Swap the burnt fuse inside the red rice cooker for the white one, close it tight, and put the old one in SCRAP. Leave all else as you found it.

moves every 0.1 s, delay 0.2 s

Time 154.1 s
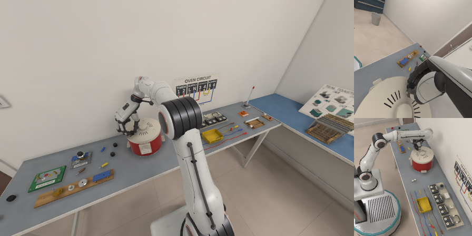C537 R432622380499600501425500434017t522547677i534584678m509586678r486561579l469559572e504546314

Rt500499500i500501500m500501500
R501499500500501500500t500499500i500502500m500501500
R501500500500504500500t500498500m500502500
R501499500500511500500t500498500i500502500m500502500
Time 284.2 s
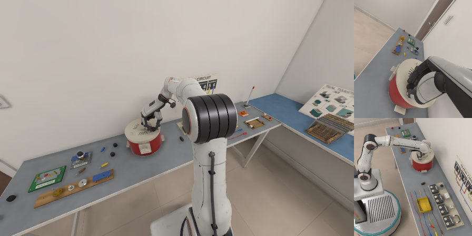C537 R463622389501600499401501489017t519546677i534584678m509584678r486558582l470558574e519537301

R500500497502536500500
R501500497502533500500i498491497r500502499
R500501498501529500500
R500501498501527499500
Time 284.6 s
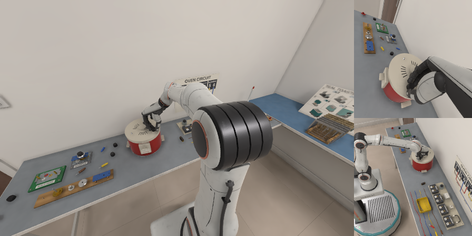C537 R463622389500600499413501549017t520546677i534584678m508584678r486559580l469559572e523532281

R500501498501525499500
R500501498501523499500
R500501498501522499500
R500501498501522499500
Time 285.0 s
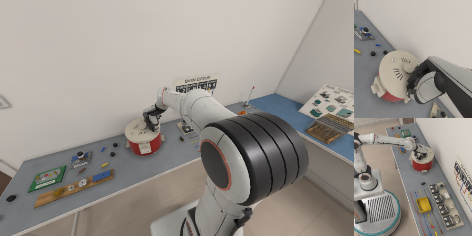C537 R463622389500600499439500579017t520546677i534584678m508584678r486561579l469559572e525531274

R500501498501522499500t506517495i498490497
R500501498500522499500
R500501498500523499500
R500501498500526499500
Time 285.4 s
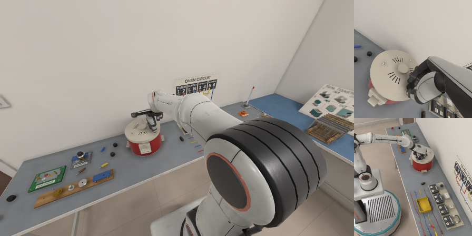C537 R463622389499600500467500595017t520547677i534585679m508584678r486561579l469559572e526531271

R499500499500530499500
R499500499500534499500
R499500499500537498500
R499500499500538498500
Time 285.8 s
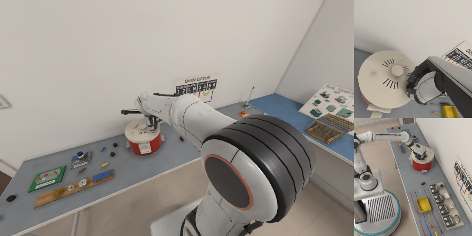C537 R463622389499600500502500600017t521547677i534585679m508584678r486561579l469559572e525531273

R499500500500539499500
R499500500500540499500i497488496
R499500500500539499500
R499500500499538499500
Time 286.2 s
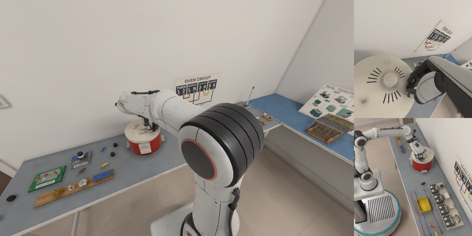C537 R463622389499600501561500579017t522547677i534585679m508584678r486561579l469559572e513533286

R499499500499533499500
R499499500499524499500t503514496i498490496m500494497
R499500500499514500500t501506499i499496499m500497499
R500499500499505500500t500499500i500501500m500500499
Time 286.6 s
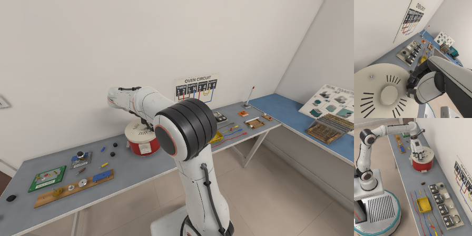C537 R463622389500600501590500543017t521547677i533585679m508584678r486561579l469559572e504537295

R500499500500500500500m500501500
R500500500500497500500t501498500i500501500m500501500
R500499499500491500500t501498500i500502500m500502500
R500499499500484500500t501496500i500505500m500504500r500500501l500500501
